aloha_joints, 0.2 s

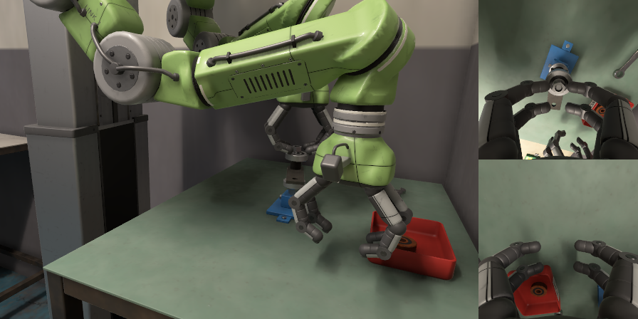R joints 5 -29 59 73 133 130 -32, 420 -229 49, 0 0 -100, -94 34 0, 46, tips 18 -31 130, 18 31 131, -18 31 131, -18 -31 130. L joints -41 -38 83 63 52 -138 -76, 340 -25 121, 0 0 -100, 98 20 0, 23, tips 18 19 131, 18 -19 131, -18 -19 130, -18 19 131. Torso joints 804. Base. Camera 373 -645 260, -22 94 -25, 97 24 3
[-0.711, -0.671, 1.450, 1.102, 0.910, -2.401, -1.322, 0.18, 0.018, 0.019, 0.131, 0.018, -0.019, 0.131, -0.018, -0.019, 0.130, -0.018, 0.019, 0.131, 0.095, -0.502, 1.026, 1.280, 2.327, 2.267, -0.561, 0.36, 0.018, -0.031, 0.130, 0.018, 0.031, 0.131, -0.018, 0.031, 0.131, -0.018, -0.031, 0.130, 0.804, 0.000, 0.000, 0.000]

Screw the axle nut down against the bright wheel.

[-0.687, -0.676, 1.492, 1.035, 0.874, -2.349, -0.858, 0.18, 0.018, 0.019, 0.131, 0.018, -0.019, 0.131, -0.018, -0.019, 0.131, -0.018, 0.019, 0.131, 0.095, -0.497, 1.015, 1.280, 2.336, 2.254, -0.553, 0.36, 0.018, -0.031, 0.130, 0.018, 0.031, 0.131, -0.018, 0.031, 0.131, -0.018, -0.030, 0.130, 0.807, 0.000, 0.000, 0.000]
